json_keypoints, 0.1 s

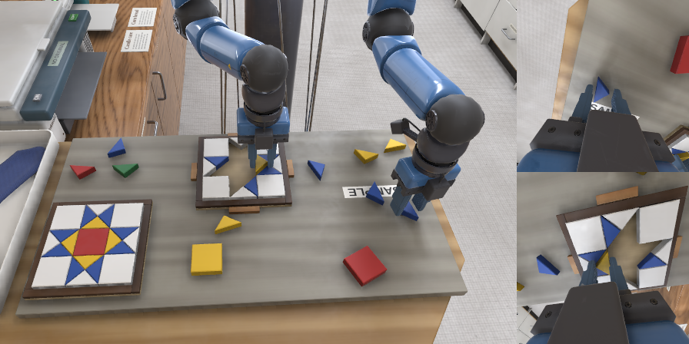R 423 -36 57, 0 0 -100, 6 -100 0, 26. L 523 247 45, 0 0 -100, 25 -97 0, 37. Base. Camera 957 -54 669, -63 2 -77, 0 100 2
{"right": {"points": [422.6, -36.1, 176.8, 421.6, -13.1, 56.8, 424.2, -58.6, 56.7]}, "left": {"points": [523.5, 246.4, 165.0, 530.0, 219.3, 44.9, 516.0, 274.1, 45.1]}, "base": [0.0, 0.0, 0.000]}

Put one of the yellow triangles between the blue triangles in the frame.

{"right": {"points": [421.8, -35.0, 172.5, 421.0, -13.5, 52.5, 423.4, -55.9, 52.4]}, "left": {"points": [523.7, 246.4, 159.6, 530.2, 219.4, 39.5, 516.2, 274.2, 39.8]}, "base": [0.2, -0.1, 0.000]}
